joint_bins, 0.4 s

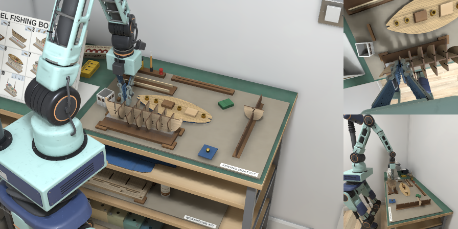R joints 4 21 19 131 -13 29 8, 374 81 909, 0 0 -100, 29 -96 0, 3. Torso joints 379. Camera -630 -931 2017, 60 49 -64, 64 -77 0

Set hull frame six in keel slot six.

124 136 124 128 123 120 133 0 128
